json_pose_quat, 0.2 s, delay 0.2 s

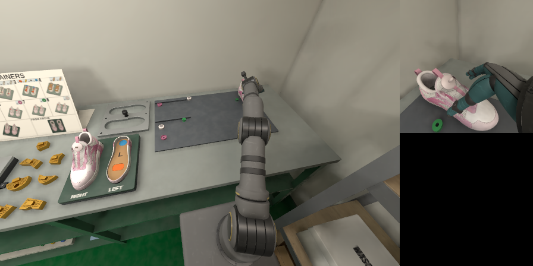R 700 -314 906, 67 -1 -74, -1 -100 0, 81, tips 13 -9 104, 18 87 105, 3 88 105. Base. Head -12 48. Camera 17 142 1390, 65 -14 -74, -21 -98 0
{"arm": {"position": [0.700, -0.314, 0.906], "rotation": [0.002, 0.934, -0.003, 0.358], "gripper": 0.081, "thumb": [0.013, -0.009, 0.104], "index": [0.018, 0.087, 0.105], "middle": [0.003, 0.088, 0.105]}, "base": [0.000, 0.000, 0.000], "head": [-0.209, 0.839]}

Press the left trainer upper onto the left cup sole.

{"arm": {"position": [0.711, -0.313, 0.882], "middle": [0.003, 0.087, 0.105]}}
